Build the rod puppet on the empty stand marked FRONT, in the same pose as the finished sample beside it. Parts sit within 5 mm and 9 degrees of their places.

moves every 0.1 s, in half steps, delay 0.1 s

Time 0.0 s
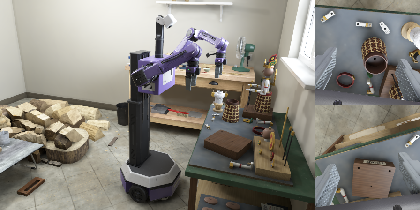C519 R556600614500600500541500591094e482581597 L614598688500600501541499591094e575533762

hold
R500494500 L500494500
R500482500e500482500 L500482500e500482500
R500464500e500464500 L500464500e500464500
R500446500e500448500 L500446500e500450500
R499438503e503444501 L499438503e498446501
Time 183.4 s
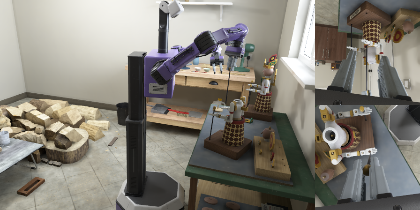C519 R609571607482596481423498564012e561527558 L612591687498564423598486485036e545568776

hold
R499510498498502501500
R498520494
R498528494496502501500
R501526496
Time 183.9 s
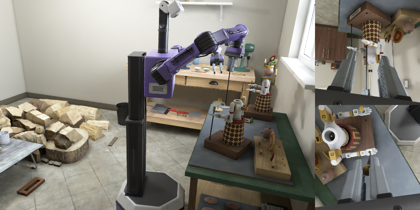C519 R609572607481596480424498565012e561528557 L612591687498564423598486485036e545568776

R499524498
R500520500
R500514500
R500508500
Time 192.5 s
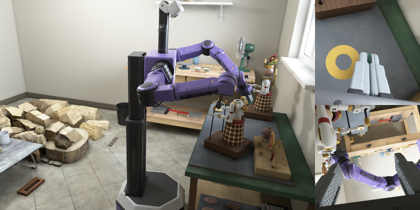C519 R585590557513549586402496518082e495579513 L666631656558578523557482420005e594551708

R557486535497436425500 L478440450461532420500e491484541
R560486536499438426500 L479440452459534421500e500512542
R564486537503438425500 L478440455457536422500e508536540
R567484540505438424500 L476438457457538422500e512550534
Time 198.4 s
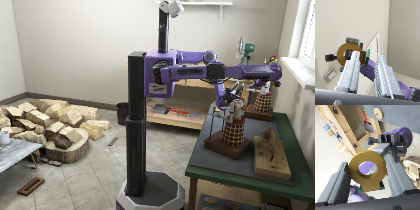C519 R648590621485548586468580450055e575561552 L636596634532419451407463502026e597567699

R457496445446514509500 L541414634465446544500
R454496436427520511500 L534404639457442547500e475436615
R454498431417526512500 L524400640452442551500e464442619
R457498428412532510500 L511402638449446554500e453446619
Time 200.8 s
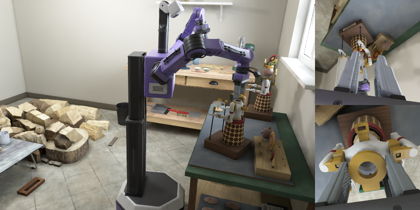C519 R617600577499600499433499426055e545529537 L583543680520590461598486517026e555545767

hold
hold
hold
hold
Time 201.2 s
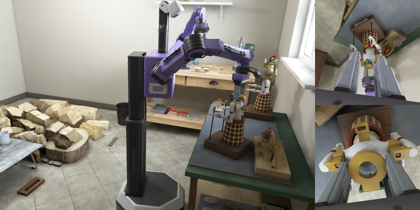C519 R617600577499600499433499426055e545529537 L581542679514589456599491513026e555545767

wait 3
R500510500
R500520500
R499524498
R499522498
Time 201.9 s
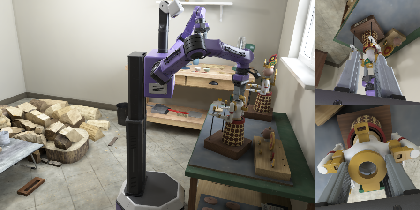C519 R617602577499600499433499426055e546530537 L581542679514589456599491513026e555545767

R500520500
R500518500 L499500498
hold
R500506500500498500510
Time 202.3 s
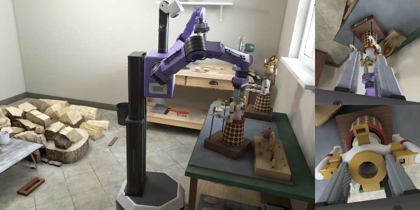C519 R617606577499600499433499426055e547531536 L581542679514589456599491513026e555545767

R500502500500498500506
R500500500
hold
hold
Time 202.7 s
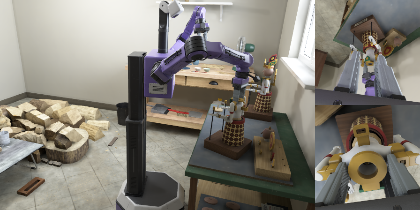C519 R617606577499600499434499425061e547531536 L581542679514589456599491513026e555545767

hold
hold
hold
hold
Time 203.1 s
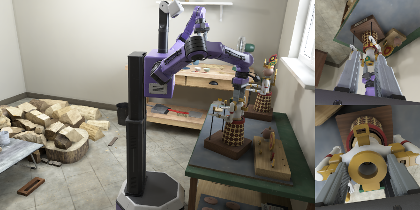C519 R617606577499600499434499425061e547531536 L581542679514589456599491513026e555545767

hold
hold
hold
hold
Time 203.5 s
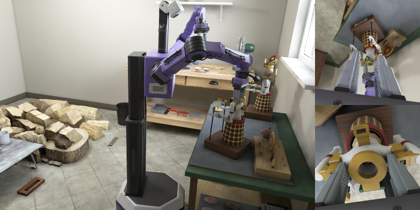C519 R617606577499600499434499425061e547531536 L581542679514589456599491513026e555545767

R500478500
R500456500502502499500
R499428503506506500500
R495414504513514500500
R488410508528530496500
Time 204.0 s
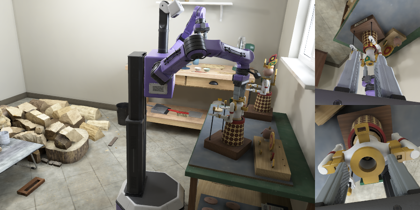C519 R617600577499600500433500426061e545530537 L581542679514589456599491513026e555545767

R481414511543546495500 L500500500
R472424512555556500500
R468430511561560504500
R466434512565560509500
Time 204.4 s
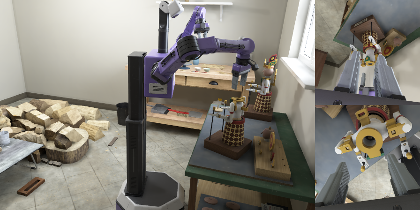C519 R614585579504598521418516445061e536532530 L581542679514589456599491513026e555545767

R465434515566558513500
R463434515564552520500
R462434512561546521500
R461438510552536520500
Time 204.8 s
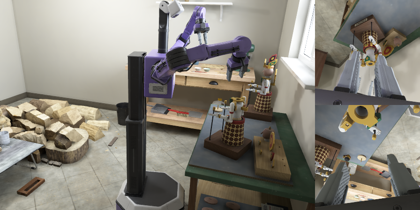C519 R608573581512583554404523485061e525543519 L581542679514589456599491513026e555545767

R464446506540526516500e466556476
R476464504523514511500
R488484502511506507500
hold
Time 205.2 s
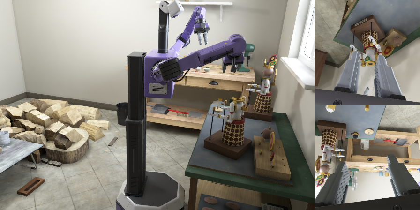C519 R602564583516569571401515507061e518552515 L581542679514589456599491513026e555545767

L501500502501500502500
hold
hold
B500500499
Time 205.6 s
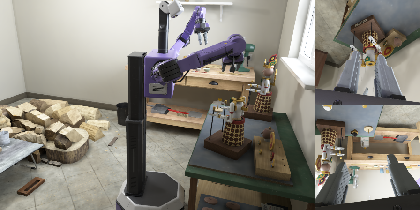C519 R601563583516567573401513509061e518553515 L581542679513589456599492513026e555545766

B500500494
B500500484
B500500471
R499500496 L500500496 B500500459
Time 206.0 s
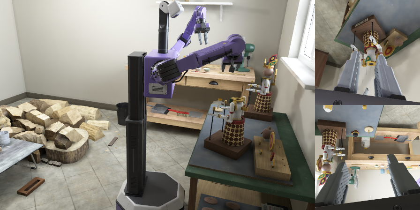C519 R600563581517567572401513511061e516553514 L582542678512589456599492511026e557545765

B500500450
B500500441
B500500434
R499498498 B500500427
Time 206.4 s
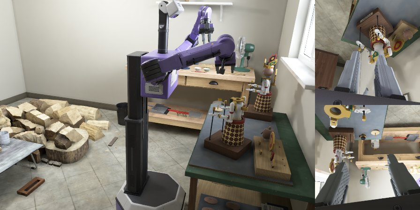C519 R590563567527567569404513525061e497553513 L585542665506589455600492497026e574544756

B500500423
B500500421
R497500500 L499500498 B500500421
B500500422
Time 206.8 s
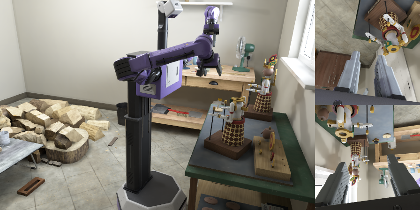C519 R569563549542567561412513546061e467553518 L587542646495589455596492475026e596544737

B500500425
B500500429
B500500436
R502500501 B500500444
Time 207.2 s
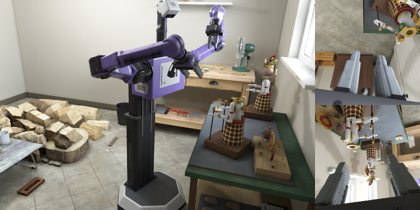C519 R545563536554567550424513564061e438553529 L584542626486589457588492454026e614544713

B500500454
L501500503 B500500465
B500500476
R504500502 B500500488
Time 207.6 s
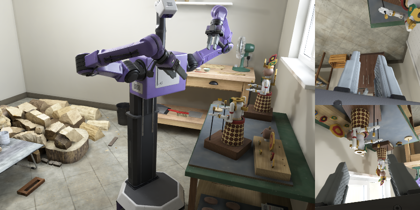C519 R529563531561567542434513574061e422553539 L580542614480589460581492442026e622544696

L503500504
hold
hold
hold
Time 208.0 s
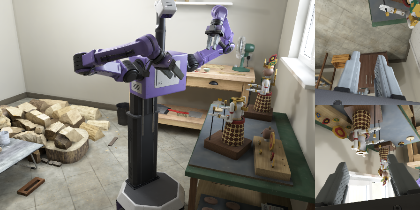C519 R527563530562567541436513576061e420553540 L580542613479589460579492440026e623545694

hold
E503500
E519499
E547499
E582498
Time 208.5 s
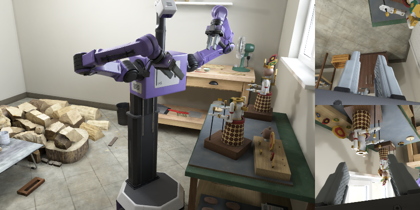C519 R527563530562567541436513576061e420553540 L580542613479589460580492440026e623545694

E612497
E632497
E637497
E628497
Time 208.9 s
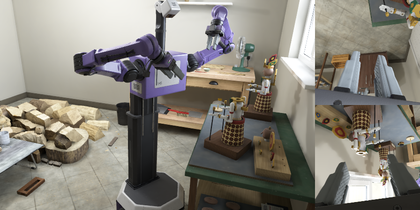C519 R527563530562567541436513576061e420553540 L580542613479589460580492440026e623545694

E605498
E571499
hold
hold
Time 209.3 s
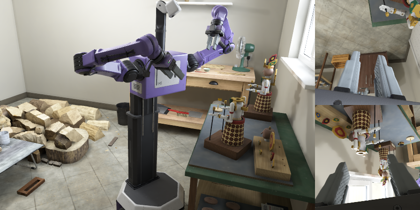C519 R527563530562567541436513576061e420553540 L580542613479589460580492440026e623545694

hold
hold
hold
hold
L504502499500498500534
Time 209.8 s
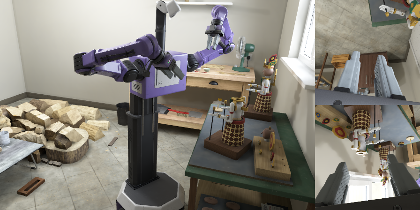C519 R527563530562567541436513576061e420553540 L580542613479589460580492440026e623545694

L523520490503492504500
L547540479503480510500
L577566464509460519500
L598584455512440526500
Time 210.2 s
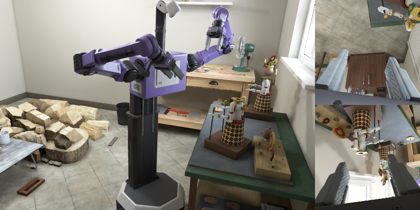C519 R527563530562567541436513576061e420553540 L583545612479589460582494444060e623547695

L604592452515424532500
L600588455518416536500
L593580458518412538500
L585574461518410540500
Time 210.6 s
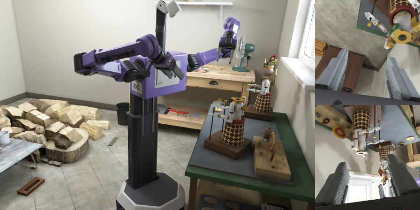C519 R527563530562567541436513576061e420553540 L598558605479589459596511474060e625554698

L581570463518410540500
L577568464516410540500e507520493
L576566464516410540500
L572564465516410542500
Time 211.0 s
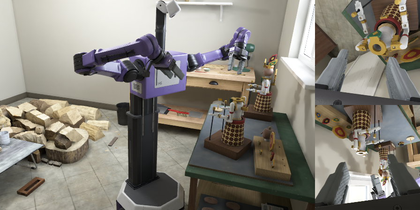C519 R527563530562567541436513576061e420553540 L614572597480589458587536534060e626557698

L570562467516410542500
L568560467516410542500
L570560467516410542500
L570560465514410542500
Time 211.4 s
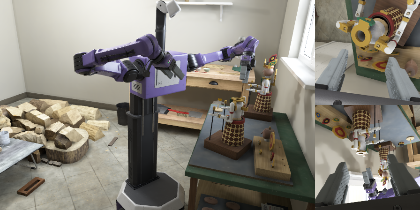C519 R527563530562567541436513576061e420553540 L625582592481588457552547572060e627559695

L572564465514410542500e509506476
L572564465514410542500e510506470
L573568463514410542500e510504462
L573570461514410542500e510502458
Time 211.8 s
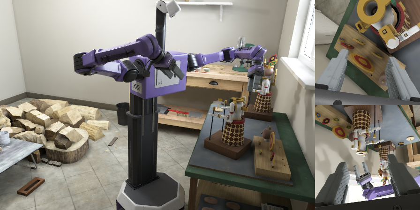C519 R527563530562567541436513576061e420553540 L639594586482588455488543589060e628559691

L577576458513410545500
L580582456513412545500
L587592448513412545500
L590602442512416541500
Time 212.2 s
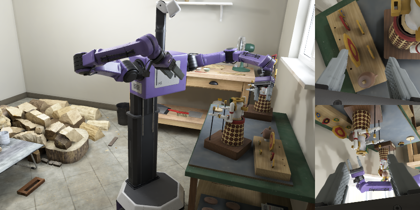C519 R527563530562567541436513576061e420553540 L652608579483587454434525571060e630559682

L578608438509430535500e505536402
L558606441506446525500
L529590449502468514500
L508566462501484506500
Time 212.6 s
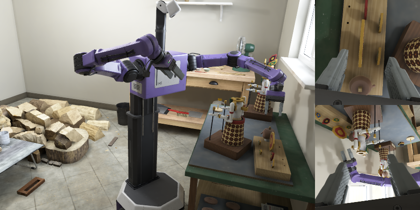C519 R527563530562567541436513576061e420553540 L665626569484587453407503537060e631564666

L498536476
hold
hold
hold
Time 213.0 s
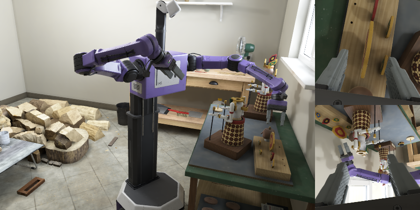C519 R527563530562567541436513576061e420553540 L666634564485587453405500531060e631568659

L500500500
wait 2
L494524487500500500464
L488546475500502500500
L485560468
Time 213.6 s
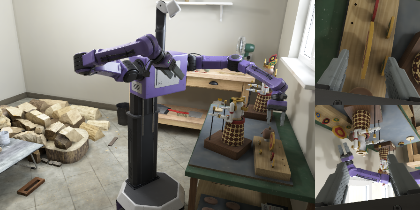C519 R527563530562567541436513576061e420553540 L666635564485587453405500531057e631568659

L489556467
L490546473
L493534481
hold
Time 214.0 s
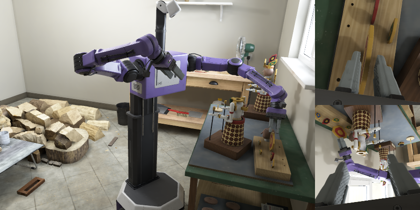C519 R527563530562567541436513576061e420553540 L664645558484587453405500532024e629573652

L499508496
hold
hold
hold
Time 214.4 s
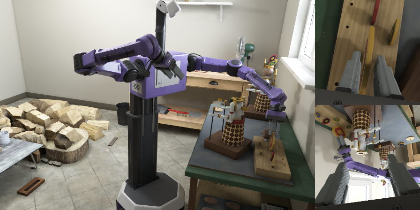C519 R527563530562567541436513576061e420553540 L664648557484587453405500532024e629574650

L500500500500500500476
hold
hold
hold
hold
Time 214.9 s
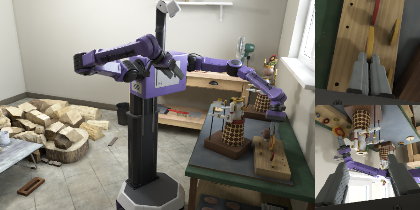C519 R527563530562567541436513576061e420553540 L664648557484587453405500532006e628574650

hold
R520512511491490491500 L500482500
R540524524479480481500 L500460500
R556536536465466469500 L498432502e507472519
R563540539454456460500 L494412503500504498500
R561538539444450454500 L479386507500514498500
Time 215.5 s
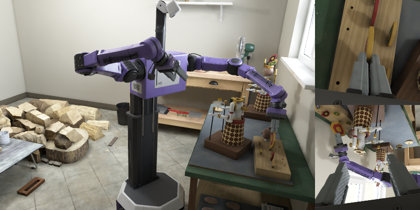C519 R532567533564566540431526567061e421552539 L664642557484587453405500532006e629572651

R558536536440446450500 L461364512502528500500
R551532533440448450500 L440352519502542500500
R549528529438448451500 L425350524500550502500e496446527
R545526530436450451500 L413352527500548502500e496452529
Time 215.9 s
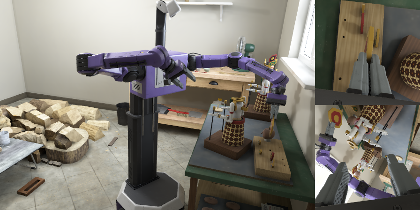C519 R543573540569561540428563529061e424553537 L658620558479587455410501544006e629562656

R545526528434450449500 L409354528500542502500
R542524526432452450500 L407356530500528502500
R540524524432454450500 L403360529
R540522524430456452500 L405376528e488452540
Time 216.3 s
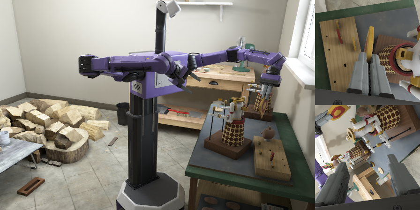C519 R551578544574555539449583480061e427554535 L643595563469587462423501564006e628553662

R538522525430458452500 L411402526
R540522522430460452500 L432452520
R540522522428462452500 L453496513
R540522522426462454500 L475528506
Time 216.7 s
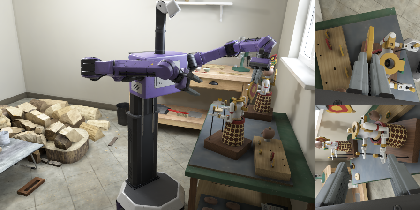C519 R557581548579549537479578441061e430556533 L630578567468587462425501566006e627545669

R538522523426464454500 L488538504
R538522523424464455500 L496530503
R538522523424466455500
R538522523422468455500 L500504500
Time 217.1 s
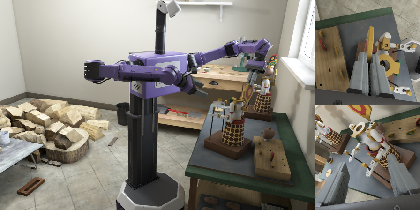C519 R564585552583543535514545412061e435559530 L625582568467587463425500566006e627547671

R538522521422470455500
R538522523420472455500
R538522523421474457500
R540522524421476457500
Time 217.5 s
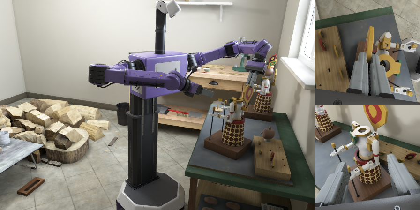C519 R571589556588535533539487409061e440562527 L625583568467587463425500566006e627547671

R540524526419476458500
R543526530419476458500e575418503
R545526530419478460500
R547528527417482460500
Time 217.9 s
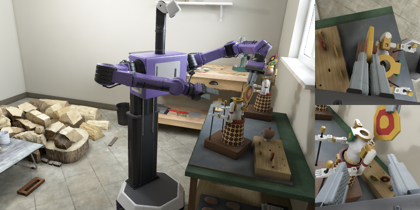C519 R579594561591527531541437434061e449559525 L625583568467587463425500566006e627547671

R550532525415486460500
R555536528415488462500
R559538531422490465500e617472527
R558536534435492471500e607496522
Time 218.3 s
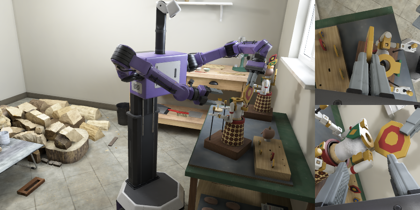C519 R588599566593520529527406479061e469541530 L625583569467587462425500566006e627547671

R551532533450494477500
R534520523470498486500
R516510512
L498498500
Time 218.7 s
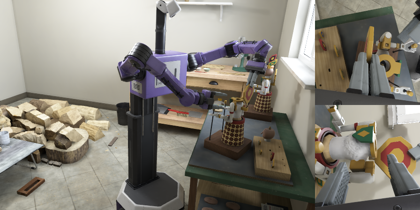C519 R596605571595516527514402511061e486541534 L625583568467587463425500566006e627547671

hold
hold
hold
hold
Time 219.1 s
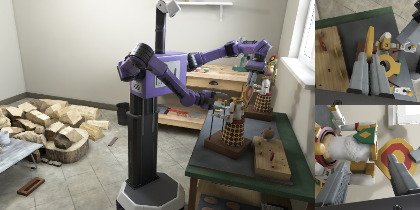C519 R597605572595516526512402514061e487541534 L625583568467587463425500566006e627547671

L500508500500502500500
L500516500
L500522500
L502522502e505516503
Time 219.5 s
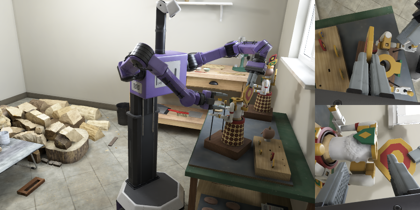C519 R597605572595516526512402514061e487541534 L625584568467587463425500567006e627547671

L500516502
R500500502
hold
hold
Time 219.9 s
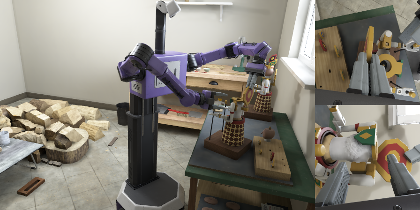C519 R597605572595516526512402514061e487541534 L625586569467586462425501567006e628549672

hold
L500496500
L500484500
L500482498
